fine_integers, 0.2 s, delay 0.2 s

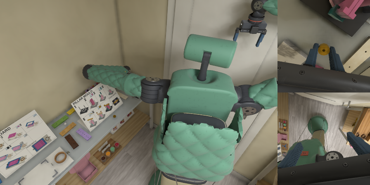R 347 -235 782, 0 0 -100, 0 -100 0, 110. L 697 596 45, 0 0 -100, -99 12 0, 27. Base. Camera -651 135 1289, 70 18 -69, 21 -98 -4
34711,-23500,78215,31411,6,-26,11000,69654,59642,4499,20808,-23522,-78,2705,0,0,0

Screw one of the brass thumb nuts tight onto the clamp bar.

34784,-23465,78204,31419,7,-35,11000,68648,58469,7232,21633,-22815,-28,13,-1,3,0
